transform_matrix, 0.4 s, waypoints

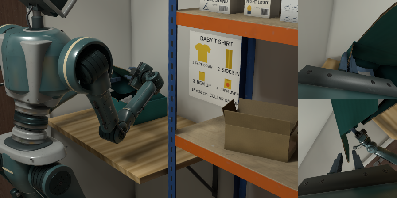R 523 53 245, 29 95 -6, -60 13 -79, 30. L 633 241 159, 99 -16 -3, -16 -98 7, 3. Base. Camera -862 -1271 754, 71 63 -31, 66 -76 -1
right matrix: 0.744 -0.601 0.292 0.523 -0.266 0.134 0.955 0.053 -0.613 -0.788 -0.060 0.245; gripper: 0.030
left matrix: 0.043 -0.162 0.986 0.633 0.063 -0.984 -0.164 0.241 0.997 0.069 -0.032 0.159; gripper: 0.003
base: 0.000 0.000 0.000

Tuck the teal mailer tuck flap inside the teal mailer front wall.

right matrix: 0.742 -0.604 0.291 0.524 -0.264 0.136 0.955 0.054 -0.616 -0.785 -0.059 0.244; gripper: 0.000
left matrix: 0.044 -0.161 0.986 0.633 0.066 -0.984 -0.163 0.241 0.997 0.072 -0.033 0.159; gripper: 0.006
